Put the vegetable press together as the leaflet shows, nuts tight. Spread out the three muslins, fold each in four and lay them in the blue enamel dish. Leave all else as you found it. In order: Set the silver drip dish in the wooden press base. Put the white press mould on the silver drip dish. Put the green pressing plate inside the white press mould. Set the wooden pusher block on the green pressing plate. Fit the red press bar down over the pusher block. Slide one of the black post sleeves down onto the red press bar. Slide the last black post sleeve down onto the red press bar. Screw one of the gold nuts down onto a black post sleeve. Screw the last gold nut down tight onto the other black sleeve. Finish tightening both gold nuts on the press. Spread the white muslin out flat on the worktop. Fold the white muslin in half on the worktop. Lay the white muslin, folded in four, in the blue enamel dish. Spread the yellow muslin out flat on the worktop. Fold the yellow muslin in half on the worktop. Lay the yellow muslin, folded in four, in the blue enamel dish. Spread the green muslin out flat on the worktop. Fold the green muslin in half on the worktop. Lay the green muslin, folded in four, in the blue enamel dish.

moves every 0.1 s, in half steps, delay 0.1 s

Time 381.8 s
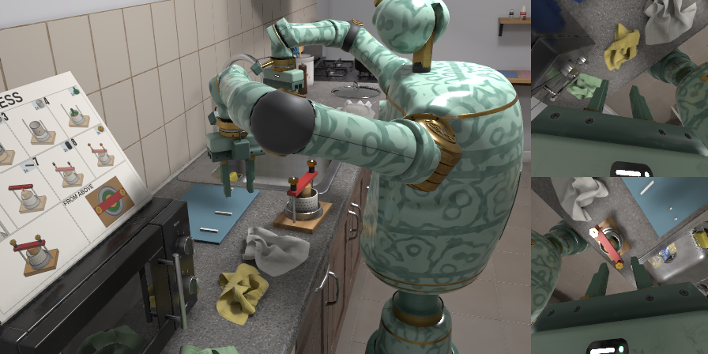C523 R509602600500600500429500571040e563555648 L483615496501600499595499530038e503554427

L507570558501512502500
L507572558502512501500
L506576556502514501500
L505578552502514499497
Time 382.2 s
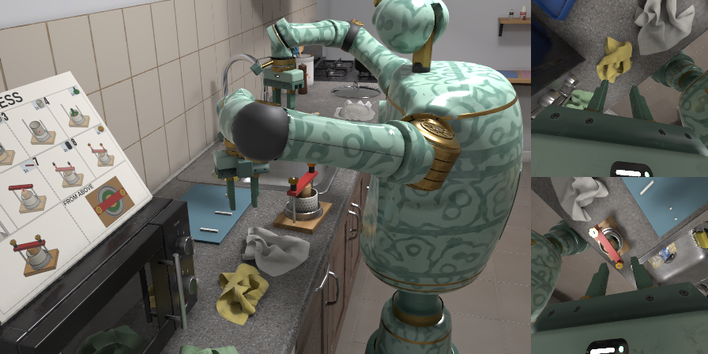C523 R509602600500600500429500571040e563555648 L484630508500600500598500521038e495562438

L504578547500512500500
L503580545501512502500
L503582545502512501500
L503584543502510501500
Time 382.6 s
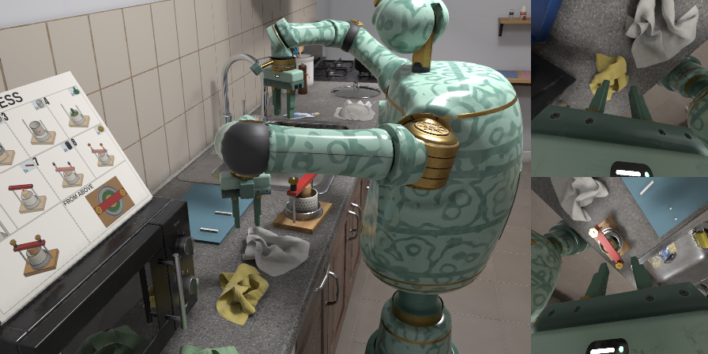C523 R509602600500600500429500571040e563555648 L485645517501600499599500513035e491570446

L499586537501510502500
L500586531501510502500
L501588520502508501500
L501588510502506501500
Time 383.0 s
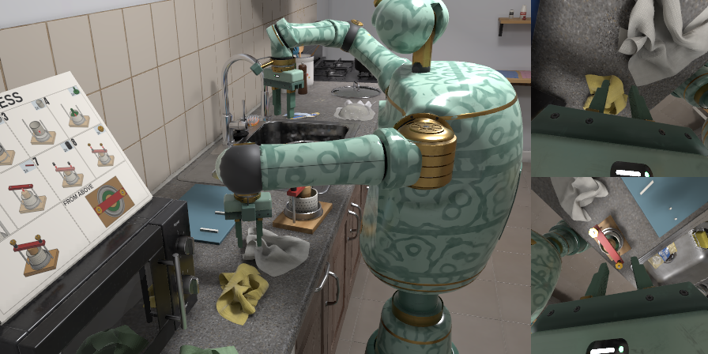C523 R509602600500600500429500571040e563555648 L485664524500600500600500506035e489583456

L499574502
L500554500500502500500
L500528500
L500508500
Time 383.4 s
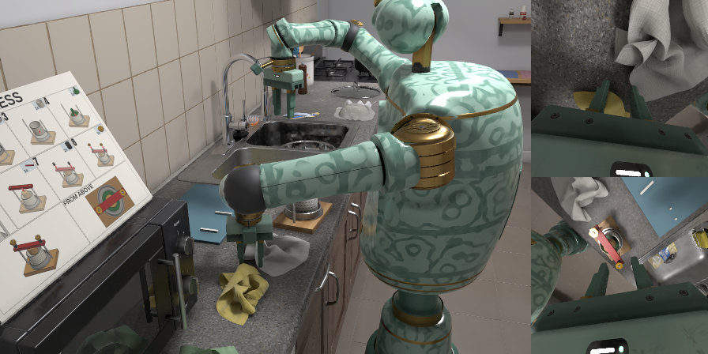C523 R509602600500600500429500571040e563555648 L485678525501600500600499504035e490595459

hold
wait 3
L501498498
hold
hold
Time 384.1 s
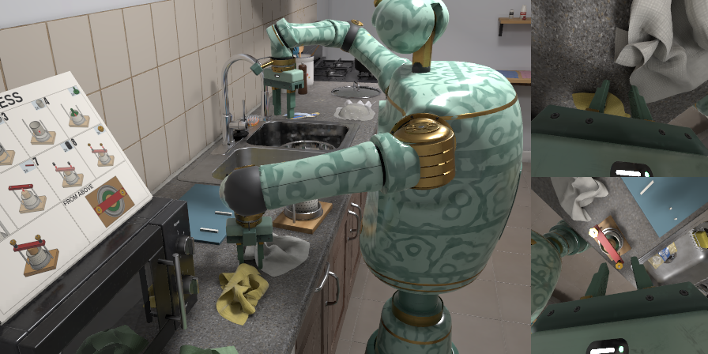C523 R509602600500600500429500571040e563555648 L485678525500600500600500504035e490595459

hold
L500498494
L501498487
L502500477
L503500470
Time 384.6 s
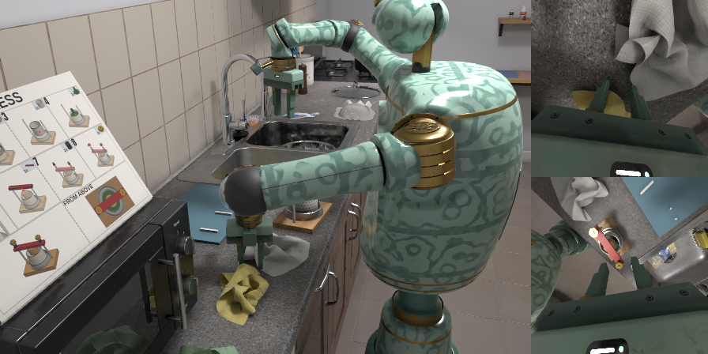C523 R509602600500600500429500571040e563555648 L485678524500600500600500504035e490594457

L502500468
L502500468
L502500468
L502498468
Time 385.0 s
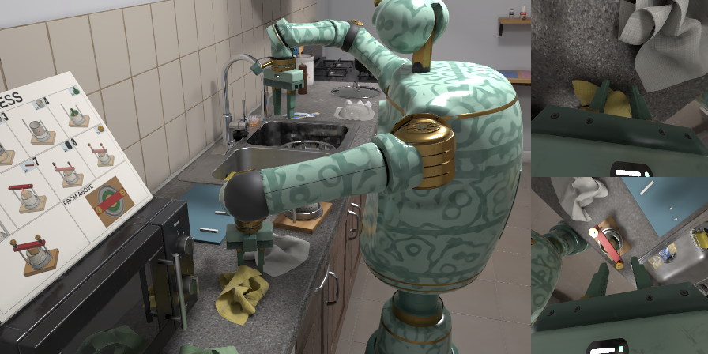C523 R509602600500600500429500571040e563555648 L486678517500600500600500504035e490594451

L505498470
L504500468
L502500468
L503500470
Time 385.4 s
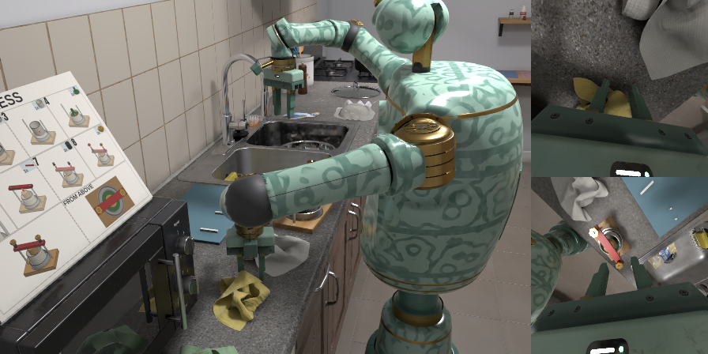C523 R509602600500600500429500571040e563555648 L486678511500600500600500504035e491593445

L503500470
L505500470
L502500475
L501500481
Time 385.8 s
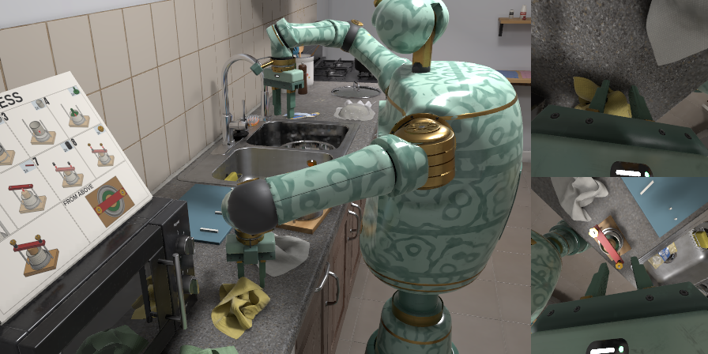C523 R509602600500600500429500571040e563555648 L487678504500600500600500504035e493593439

hold
hold
L500498500
hold
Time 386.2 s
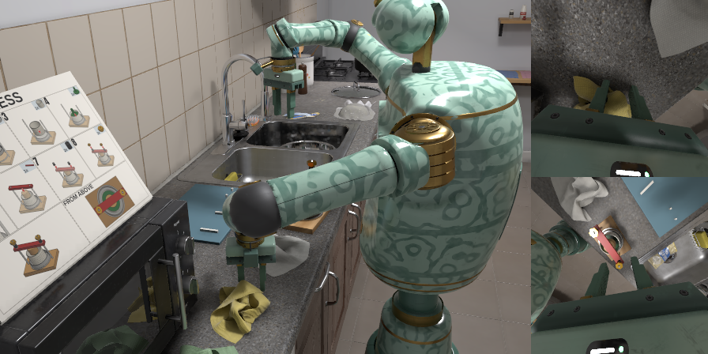C523 R509602600500600500429500571040e563555648 L487678502500600500600500504035e494593437

L501498502
L504492509501504502500
L507482521501512502500
L511474532498522501500
L512472538498528501500
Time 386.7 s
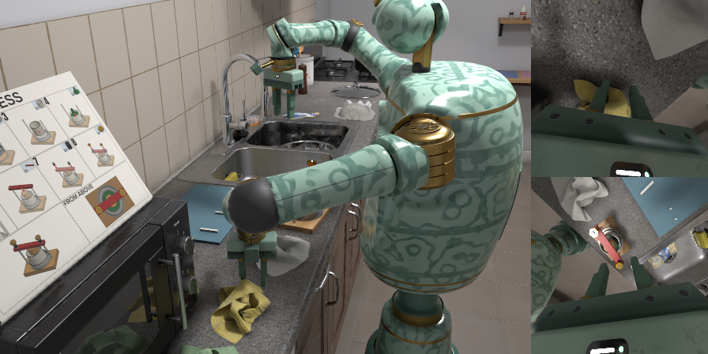C523 R509602600500600500429500571040e563555648 L488676505499600500600501498035e493592438

L513474534500532500500
L515478527500534500500
L514480523500536500500
L514484523500536500500
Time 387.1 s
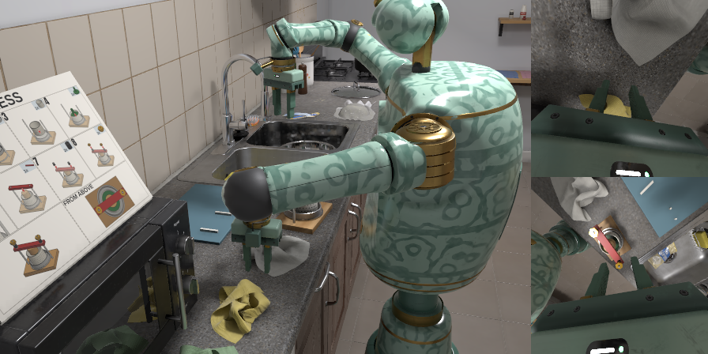C523 R509602600500600500429500571040e563555648 L490671512499600500597501474035e491589444

L516488523500536500500
L516492523500536500500
L517500525500534500500
L519506526500534500500
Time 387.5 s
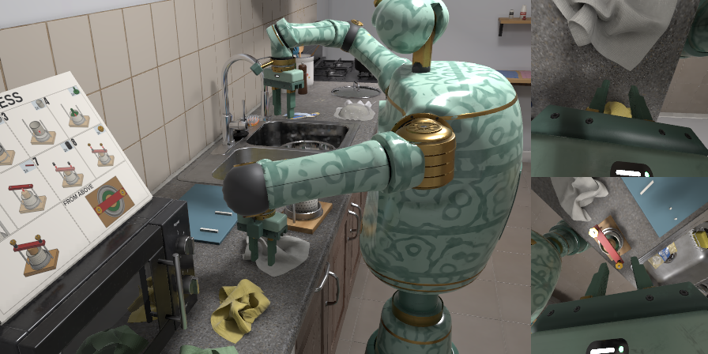C523 R509602600500600500429500571040e563555648 L494669517499600500585501447035e490589449

L520514528500536500500
L520518528500534500500
L516520523500528500500
L512514515500520500500
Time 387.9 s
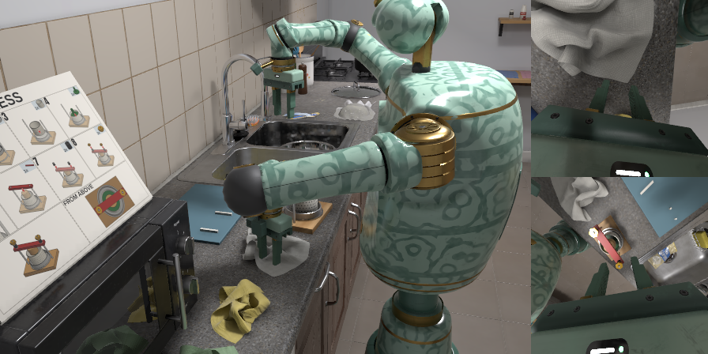C523 R509602600500600500429500571040e563555648 L498672523500600500571501429035e490592454

L506508509
L502502501
hold
hold
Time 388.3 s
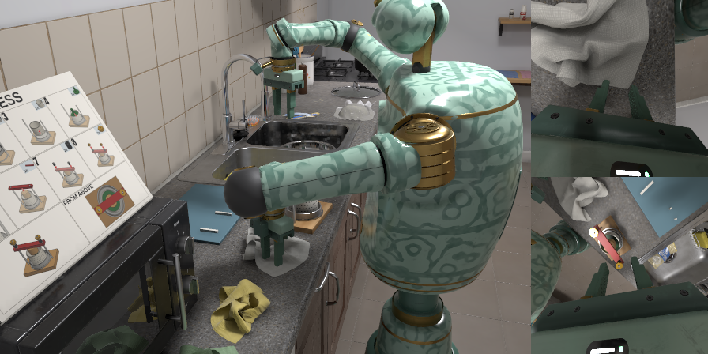C523 R509602600500600500429500571040e563555648 L499674524500600500566500425035e490594457

L499504498
L499510498
L499516496500502500500
L499520496
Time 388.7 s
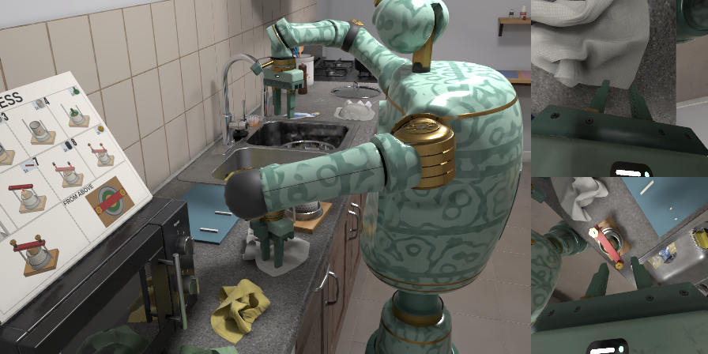C523 R509602600500600500429500571040e563555648 L498675524500600500566501425035e490595456

L499518496
L499514496
hold
hold
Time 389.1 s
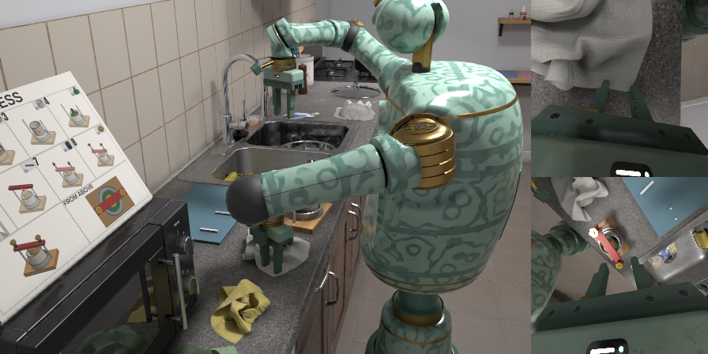C523 R509602600500600500429500571040e563555648 L498679523500600500565500424035e490597456

hold
L502500499
L502502499
L502504499
L500506500
L500506500
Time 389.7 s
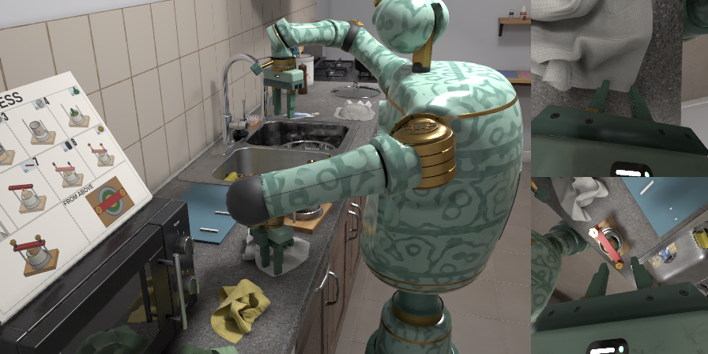C523 R509602600500600500429500571040e563555648 L498679523500600500565501424035e491598456

L500504500
L502504499
L502504499
L500504500
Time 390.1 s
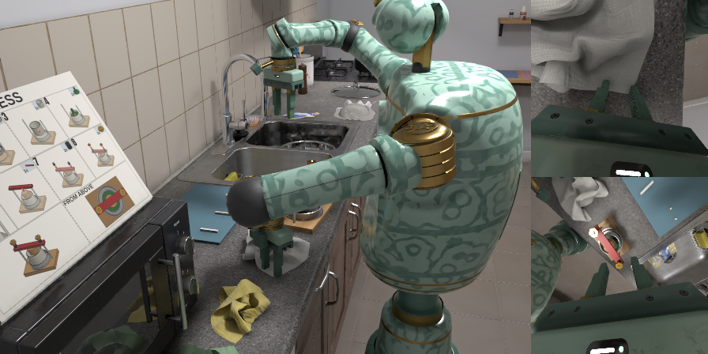C523 R509602600500600500429500571040e563555648 L498680523500600500565501424035e491599456

L500504500
hold
hold
L500504500500500500494
hold
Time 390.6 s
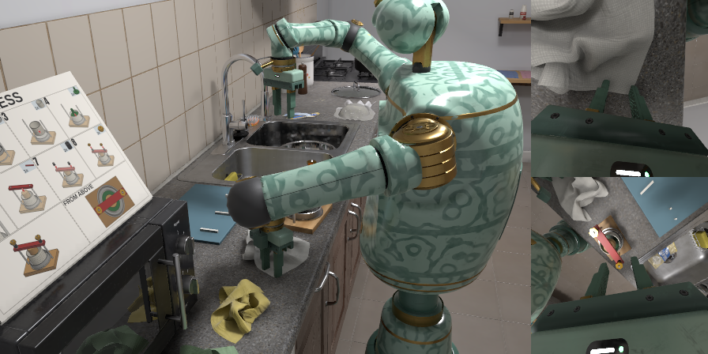C523 R509602600500600500429500571040e563555648 L498681523500600500565500424032e491599456

L500504500500500500490
hold
L500504500500500500505
hold
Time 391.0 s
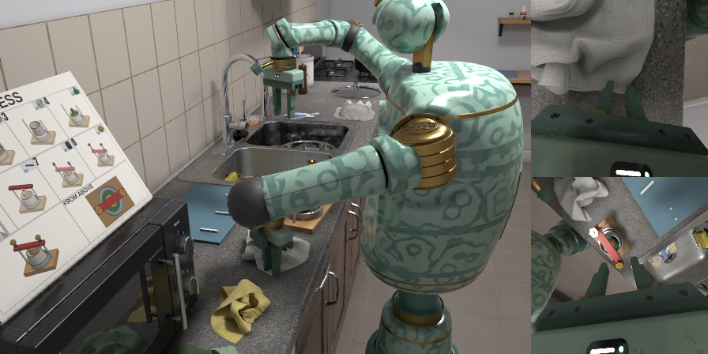C523 R509602600500600500429500571040e563555648 L498681523500600500565500424022e491599456

hold
hold
L501504498500500500493
hold
hold
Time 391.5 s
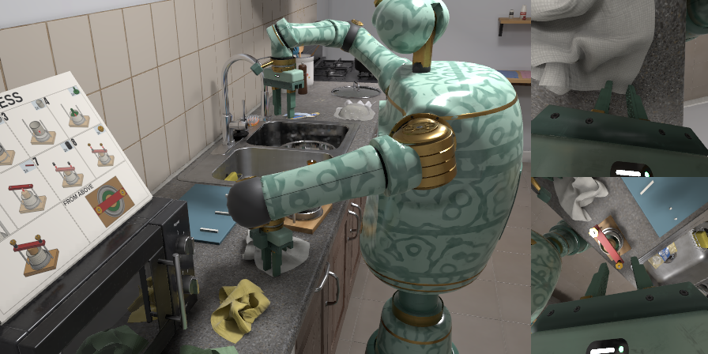C523 R509602600500600500429500571040e563555648 L498681523500600500565500424021e491599456

hold
L500506500500498500496
hold
L499504498
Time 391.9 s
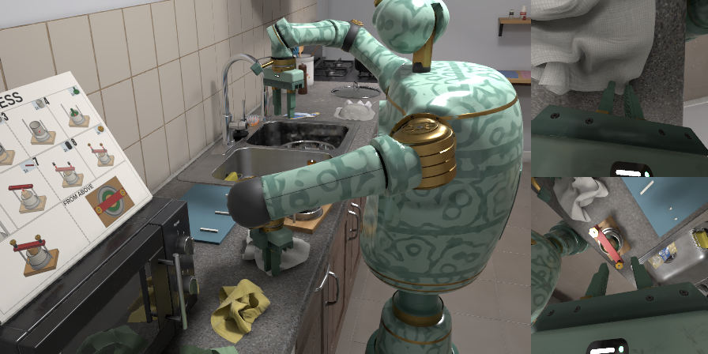C523 R509602600500600500429500571040e563555648 L498681523500600500565500424017e491599456

hold
L500504500500500500494
hold
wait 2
L501504498500500500497
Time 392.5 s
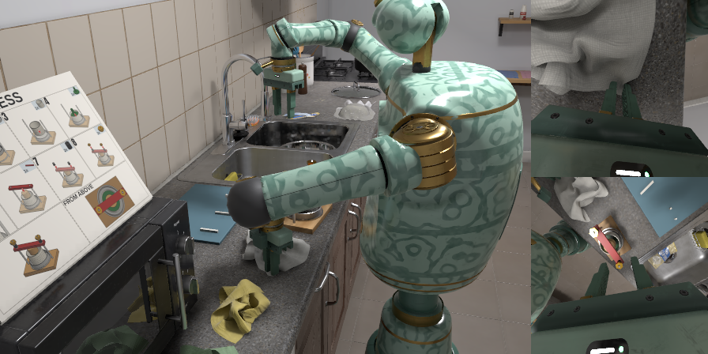C523 R509602600500600500429500571040e563555648 L498681523500600500565500424012e491599456

hold
hold
hold
L499506498500500500497
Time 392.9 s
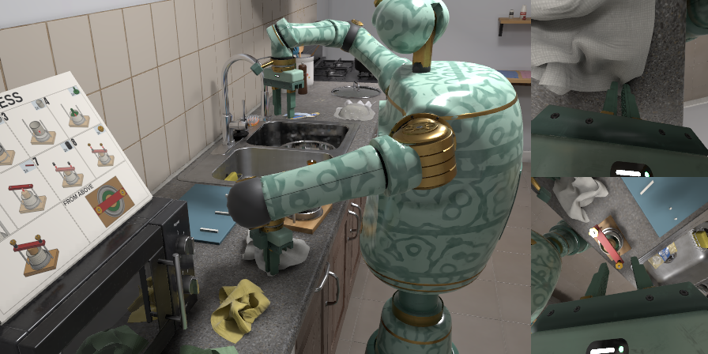C523 R509602600500600500429500571040e563555648 L498681523500600500565500424009e491599456

hold
L499504498500500500505
hold
L502504499498500501495
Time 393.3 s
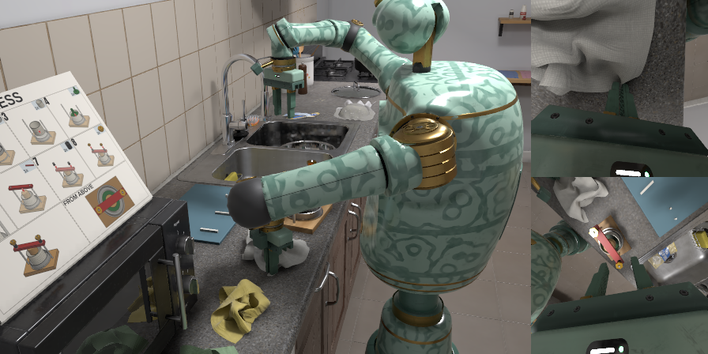C523 R509602600500600500429500571040e563555648 L498681523500600501565500424004e491599456

hold
hold
L499506498
L499504498
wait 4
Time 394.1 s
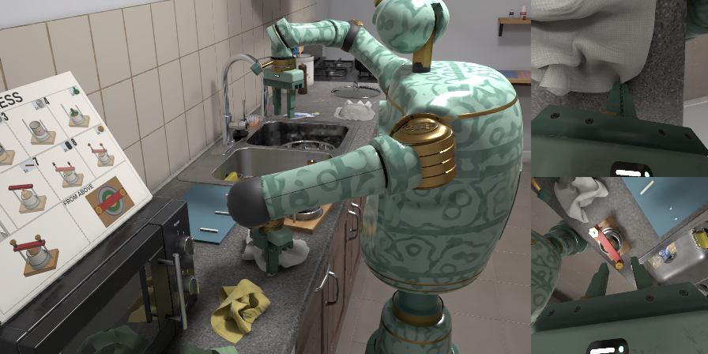C523 R509602600500600500429500571040e563555648 L498681523500600500565500424002e491599456

hold
R499502488500498500500 L501498498500498500500
R495504474500496500500 L501490496500496500500
R493508458500494500500 L498478492500496500500
R492512446500492500497 L497468488500494500500
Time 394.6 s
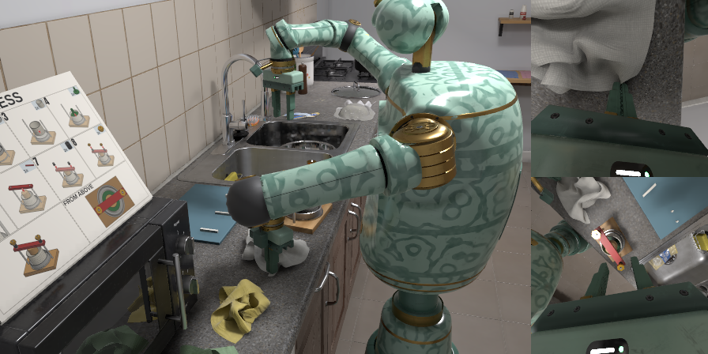C523 R508603596500600500428500570040e561555647 L498679523500600500566500425002e491598456

R493514442500490500500 L498468486500492500500
R494518444500490500500 L498468484500490500500
R494520446498492501500 L497472480500490500500
R494522446498492501500 L496474478500490500500
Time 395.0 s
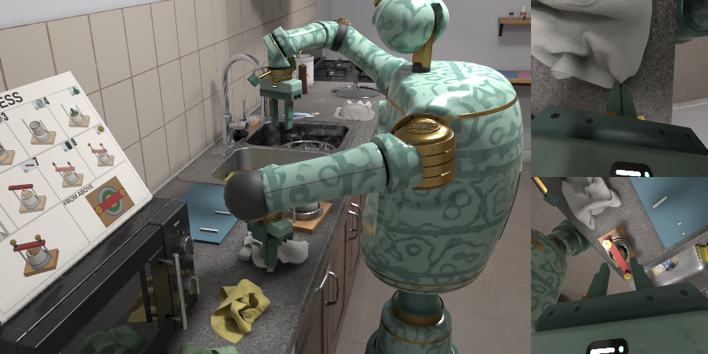C523 R507606584500600500423500564037e553553642 L497673520500600500571500429002e490594453

R496524445500490500500 L495476474500490500500
R497528447500490500500 L495476472500490500500
R499530449498490501500 L494480470500488500500
R499532451498490501500 L494482470500488500500
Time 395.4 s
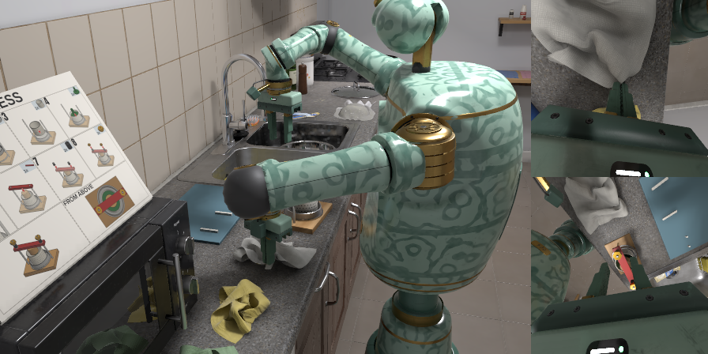C523 R506613571501600500419500558037e542555635 L496667513500600500577501436002e491589445

R500534454501490502500 L494484470500490500500
R502536454501490502500 L492486469500490500500
R503540458498492501500 L491488467500488500500
R504542460498492501500 L491490467500488500500
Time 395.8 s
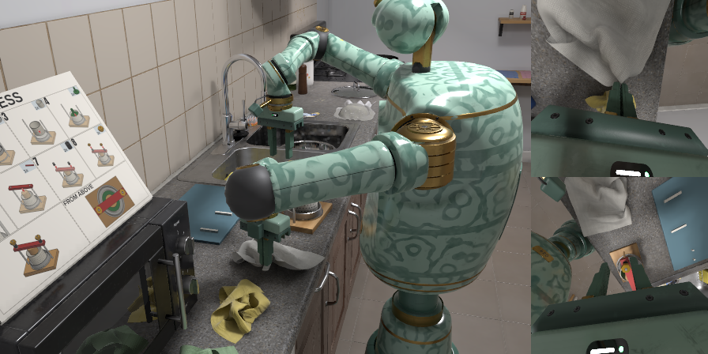C523 R506620563500600500415500553037e536557630 L495665508500600501581501441002e492587440

R504544462500492500500 L492492469499488498500
R507546463500490500500 L489494468499488498500
R508548467500490500500 L489494466498488501500
R509546471500492500500 L489496468498488501500
